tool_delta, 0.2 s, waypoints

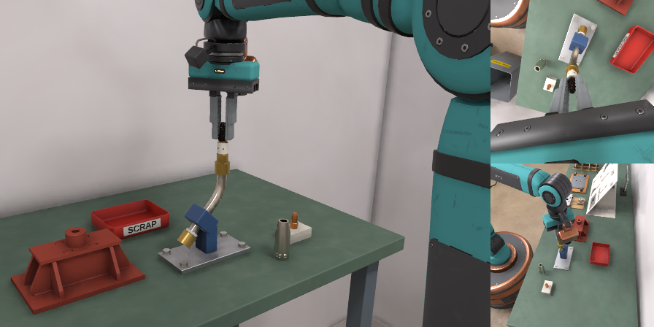R -32 198 846, 0 100 0, -96 0 27, 13. Camera 1222, 1 29 96, 100 -3 0

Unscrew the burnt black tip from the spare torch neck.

R500500500499500434487
